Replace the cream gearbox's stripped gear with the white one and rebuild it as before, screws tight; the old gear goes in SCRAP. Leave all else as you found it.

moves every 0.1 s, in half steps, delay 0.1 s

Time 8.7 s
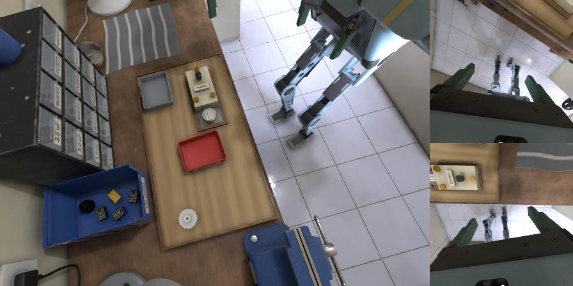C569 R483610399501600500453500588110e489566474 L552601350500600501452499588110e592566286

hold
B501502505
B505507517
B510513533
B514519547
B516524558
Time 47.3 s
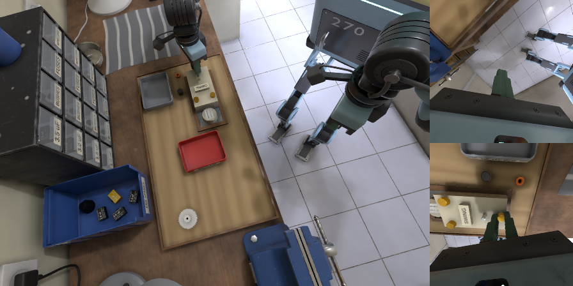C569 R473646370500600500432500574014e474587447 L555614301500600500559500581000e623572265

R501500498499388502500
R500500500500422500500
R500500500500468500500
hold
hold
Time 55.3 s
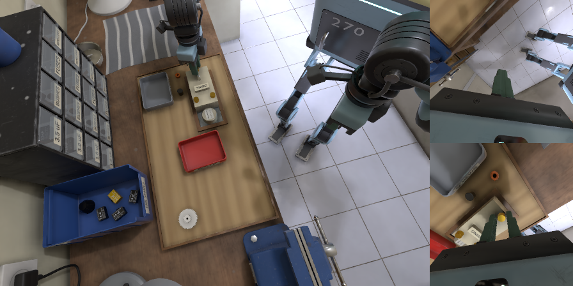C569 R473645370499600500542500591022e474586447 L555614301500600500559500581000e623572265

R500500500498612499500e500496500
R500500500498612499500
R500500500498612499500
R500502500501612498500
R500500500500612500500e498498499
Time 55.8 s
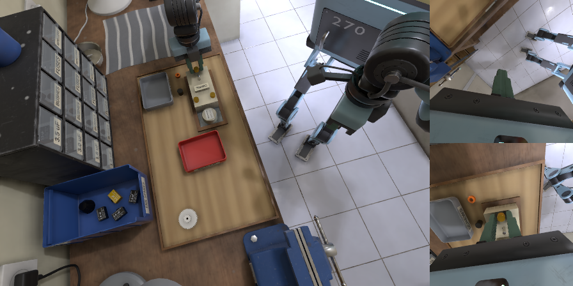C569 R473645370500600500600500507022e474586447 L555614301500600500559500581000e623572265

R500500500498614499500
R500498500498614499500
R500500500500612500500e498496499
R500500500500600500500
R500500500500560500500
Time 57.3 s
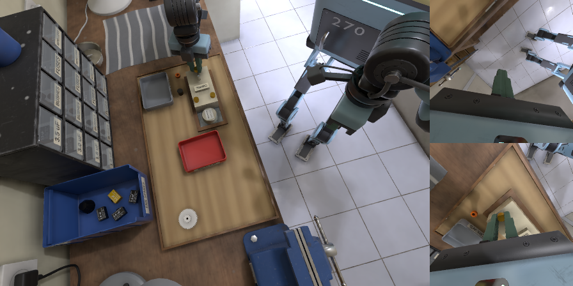C569 R473645370500600500600500506014e474586447 L555614301500600500559500581000e623572265

R500500500502388501500e500496500 Le498500499
R500500500502388501500
R500500500502386501500
R500500500500386500500
R500500500500388500500e499498502
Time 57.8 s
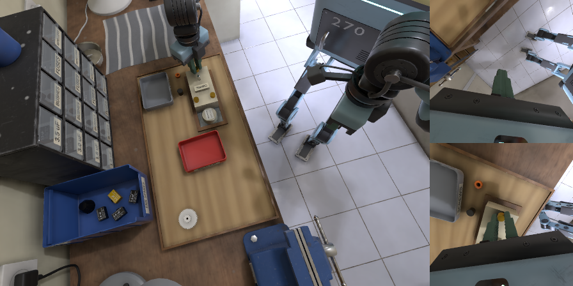C569 R473645370500600500542500591014e474587447 L555614301500600500559500581000e623572265

R500500500499388502500
R500500500499388502500
R500500500502388501500
R500500500502388501500e498498499
R500500500502388501500
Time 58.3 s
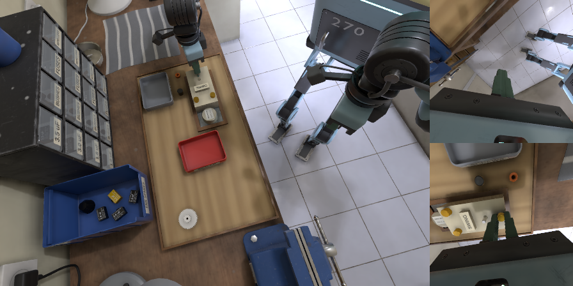C569 R473645370500600500441500581014e475587447 L555614301500600500559500581000e623572265

R500500500502388501500
R500500500502386501500e497496501
R500500500499400502500
R500498500499444502500
R500496500
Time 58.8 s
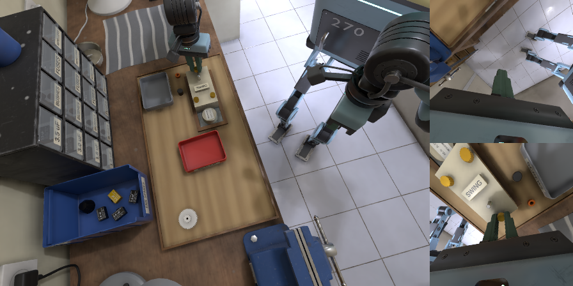C569 R473645370500600499401500515014e475586448 L555614301500600500559500581000e623572264

hold
hold
R500474500501536498500
R496454499501574498500
R472460495500596500500
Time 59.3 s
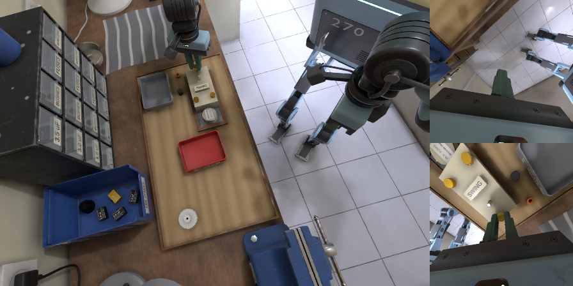C569 R472640370500600500409500541014e475585447 L555614301500600500559500581000e623572265

R446476490500606500500e497488486
R433488488498610499500e498488482
R429496491498610499500e496490481
R429500491500610500500e494492477
R429498488499610502500e494492474
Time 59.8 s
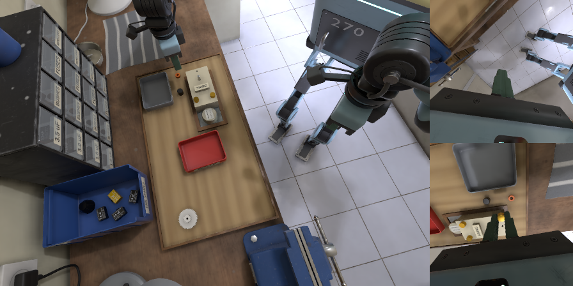C569 R455636368500600500489500599014e473583442 L555614301500600500559500581000e623572264

R430504489500610500500e493494471
R432508490500610500500e492496468
R435518490499610502500e492500468
R442532490499608502500e494504469
R461544493498596499500e496510478
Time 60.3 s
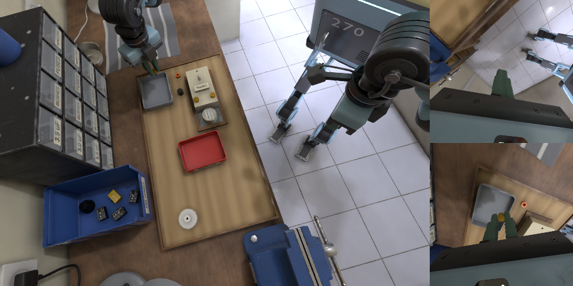C569 R437641365500600500581500559014e471582433 L555614301500600500559500581000e623572264

R481544497500578500500e498510489
R493528500499546502500
R497508501499516502500
hold
hold
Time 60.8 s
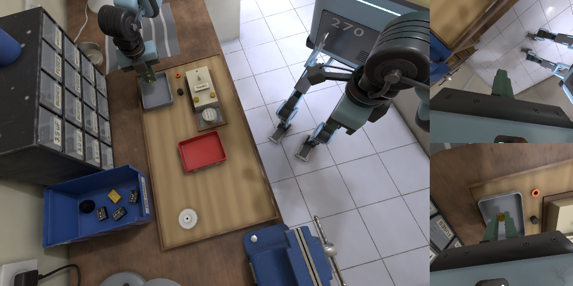C569 R434647364500600500597500525014e471584432 L555614301500600500559500581000e623572264

R502512501
R501524503
R499528504501502498500
R499524504
R502514501
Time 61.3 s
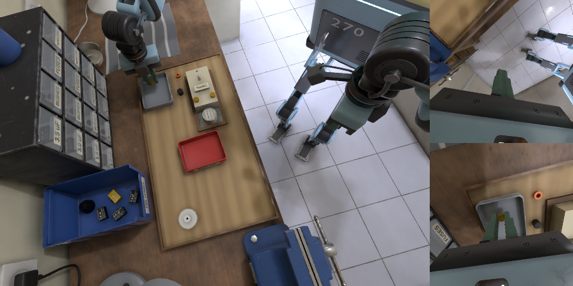C569 R434653365500600501597500524014e471585432 L555614301500600500559500581000e623572264

R502504501
R500500500
hold
hold
R500504500
R500508500
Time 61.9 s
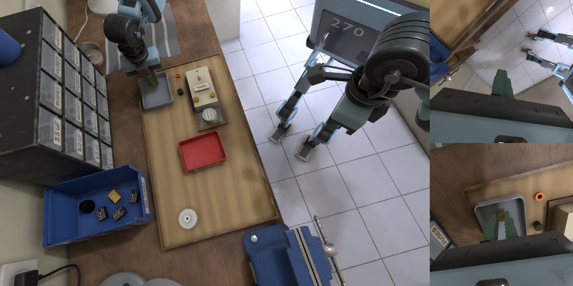C569 R434653365500600500597500524014e471586432 L555614301500600500559500581000e623572264

R500512500
R500508500499500502500
R500500500500500500500
hold
hold
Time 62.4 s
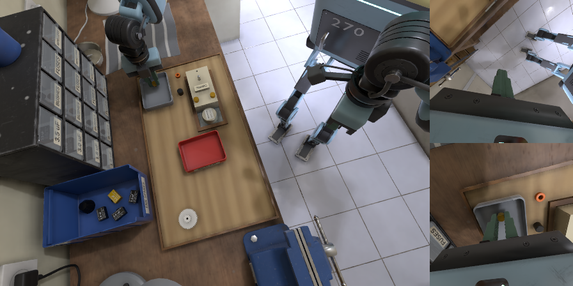C569 R434654365500600500597500524014e471586432 L555614301500600500559500581000e623572264

hold
hold
hold
R500500500500500500510
hold
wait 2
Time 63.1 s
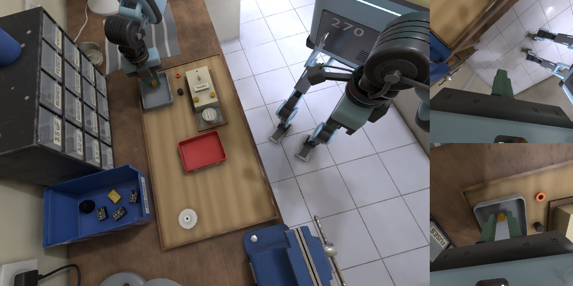C569 R434654365500600500597500524024e471586432 L555614301500600500559500581000e623572264

R500494500500504500500
R500472500500522500500
R503452499500544500500
R514444493498572499500
R527450485498594499500
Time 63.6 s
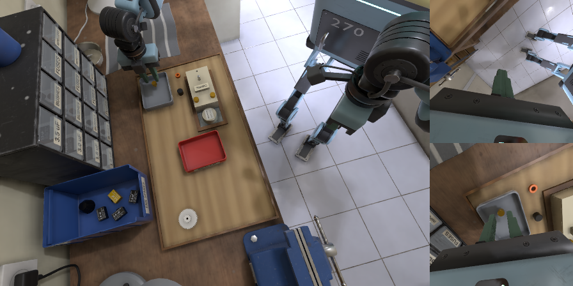C569 R435645365500600500600500491024e471584432 L555614301500600500559500581000e623572264

R538466475500598500500e499484497
R546482471500596500500e500484490
R550492469500596500500e501488488
R551498472499596497500e499492487
R551500472499596497500e500490486 Le498500499
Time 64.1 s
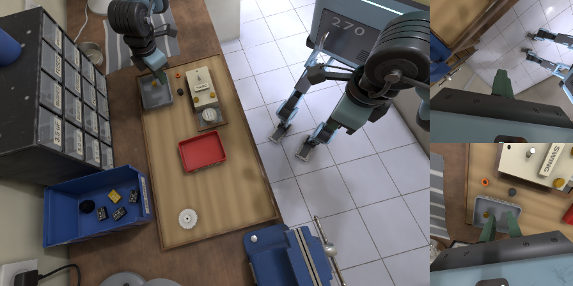C569 R448640357500600500553500415024e471580430 L555614301500600500559500581000e623572265

R550500469500594500500e500490483
R553500468500594500500e500488478
R551498467498596499500
R550500469498596499500
R551502472498596499500
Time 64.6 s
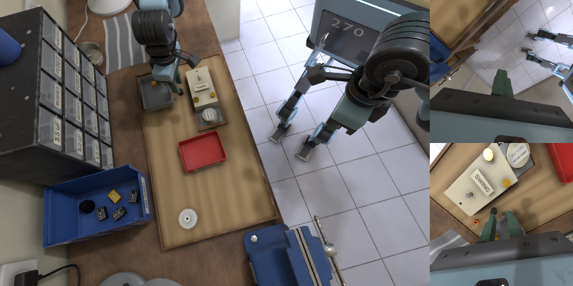C569 R462640348500600500466500406024e471577425 L555614301500600500559500581000e623572265

R551506472499596497500
R546514471499596497500e501490470
R542522473500590500500e501492470
R525524485500556500500e501496481
R508524496498522499500e499506494
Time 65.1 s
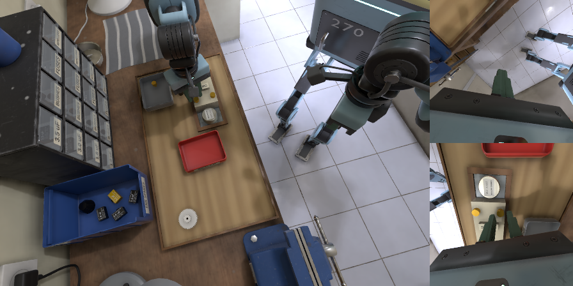C569 R473644342500600500409500458024e471576417 L555613301500600500559500581000e623572265

R500516500
hold
R498496499500500500500
hold
hold
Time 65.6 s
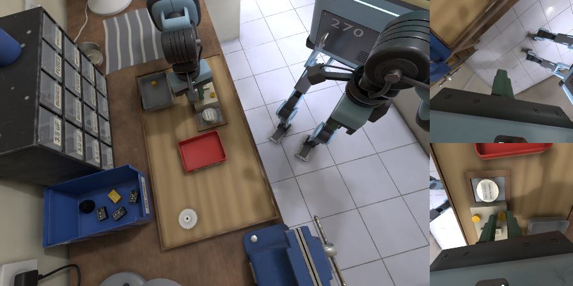C569 R473646342500600500409500459024e471577417 L555614301500600500559500581000e623572265

R498502499
R497502498
hold
hold
hold
R500498500500500500476
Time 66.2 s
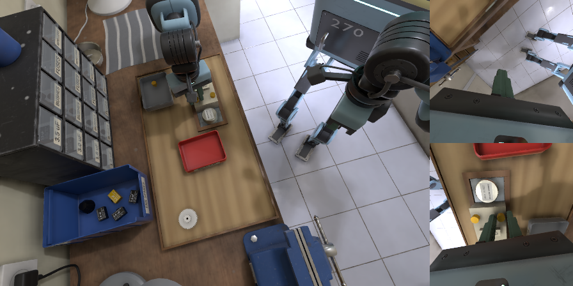C569 R473646341500600500409500459024e471577417 L555614301500600500559500581000e623572264

hold
hold
hold
R498500499500472500500
R498500499502426501500
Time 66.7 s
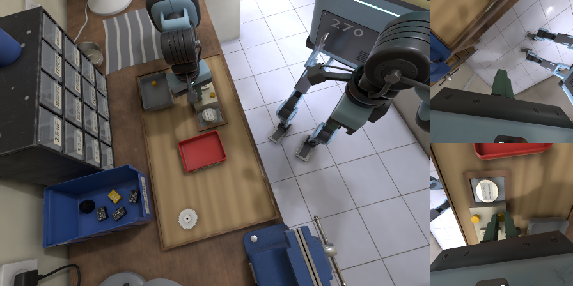C569 R473646341500600500412500452014e471577417 L555614301500600500559500581000e623572265

R498500499502394501500e499502497
R498500499501384503500
R498500499499382502500
R498500499500382500500
R498500499501382503500e498502499
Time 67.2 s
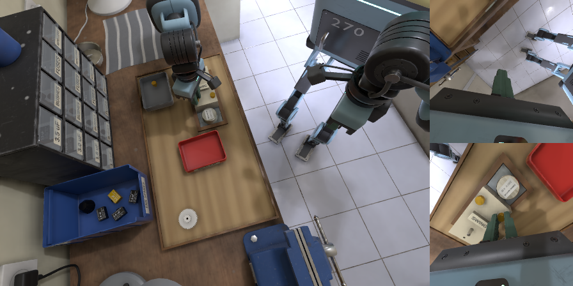C569 R473646342500600500488500401014e470579417 L555614301500600500559500581000e623572265

R498500499501382503500
R498500499501382503500
R498500499502384501500e499502502
R498500499502384501500
R498500499501384503500
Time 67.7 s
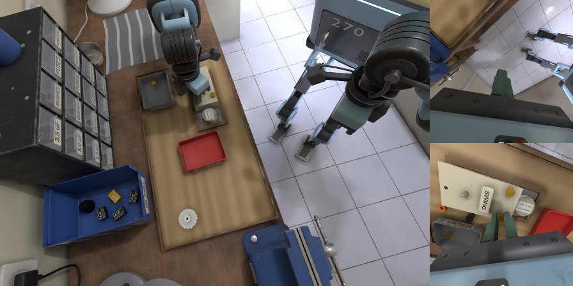C569 R473646342500600500583500445014e470580418 L555614301500600500559500581000e623572264

R499500497499384502500e500500500
R499500497499382502500
R499500497501382503500
R499500497501384503500
R499500497499384502500e499502497
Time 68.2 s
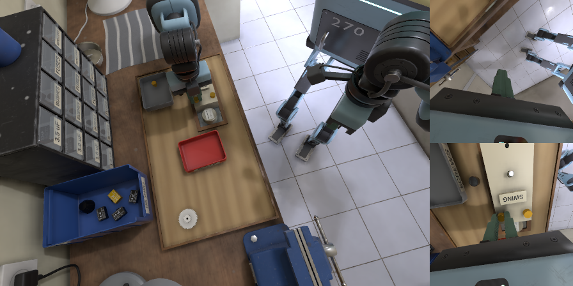C569 R473646342500600500586500550014e470581418 L555614301500600500559500581000e623572265

R499500497499382502500
R499500497499384502500
R501500498499384502500e500502500
R501500498499384502500
R501500498501382503500
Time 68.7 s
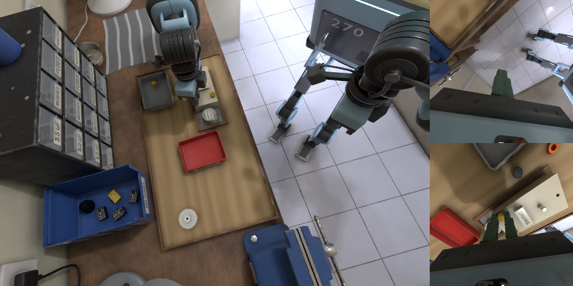C569 R473646342501600500483500599014e470582418 L555613301500600500559500581000e623572265

R501500498501382503500
R501500498500384500500e500498500
R500500500500384500500
R500500500502382501500
R500500500502410501500
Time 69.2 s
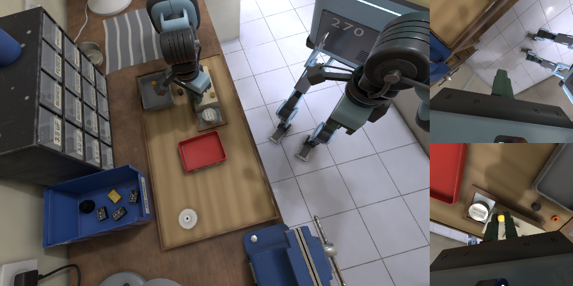C569 R473646341501600500404501528014e470583418 L555614301500600500559500581000e623572265

R500500500500456500500
hold
hold
R500500500500548500510e501490498
R500500500500596500508
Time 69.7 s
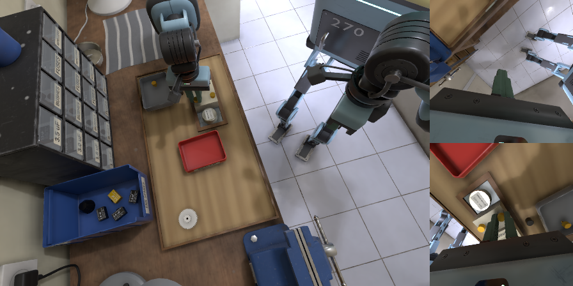C569 R473646341501600500403501523015e470583418 L555614301500600500559500581000e623572265

R500500500500612500500
R500500500500612500500
R500500500498612499500e501496503
R500500500498612499500
R500500500498612499500
